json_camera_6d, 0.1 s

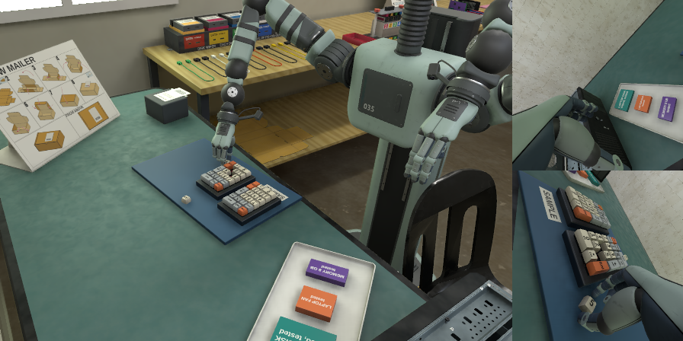R -89 -26 1253, -1 83 55, -32 52 -79, 17, tips 12 19 105, 12 59 106, 5 36 62, -8 34 55. L 293 -13 719, -1 84 55, 74 -36 57, 81, tips 13 10 103, 18 -89 104, 3 -89 105, -11 -90 102. Base. Camera 686, 2 -84 -55
{"right": {"position": [-0.089, -0.026, 1.253], "rotation": [0.949, 0.184, -0.257, -0.316, 0.521, -0.793], "gripper": 0.017, "thumb": [0.012, 0.019, 0.105], "index": [0.012, 0.059, 0.106], "middle": [0.005, 0.036, 0.062], "ring": [-0.008, 0.034, 0.055]}, "left": {"position": [0.293, -0.013, 0.719], "rotation": [-0.669, -0.413, 0.618, 0.743, -0.357, 0.566], "gripper": 0.081, "thumb": [0.013, 0.010, 0.103], "index": [0.018, -0.089, 0.104], "middle": [0.003, -0.089, 0.105], "ring": [-0.011, -0.090, 0.102]}, "base": [0.000, 0.000, 0.000]}

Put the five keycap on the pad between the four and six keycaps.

{"right": {"position": [-0.090, -0.024, 1.255], "rotation": [0.949, 0.183, -0.258, -0.316, 0.524, -0.791], "gripper": 0.007, "thumb": [0.012, 0.025, 0.105], "index": [0.012, 0.053, 0.106], "middle": [0.005, 0.036, 0.062], "ring": [-0.008, 0.034, 0.055]}, "left": {"position": [0.293, -0.013, 0.719], "rotation": [-0.669, -0.412, 0.618, 0.743, -0.357, 0.566], "gripper": 0.081, "thumb": [0.013, 0.010, 0.103], "index": [0.018, -0.089, 0.104], "middle": [0.003, -0.089, 0.105], "ring": [-0.011, -0.090, 0.102]}, "base": [0.000, 0.000, 0.000]}
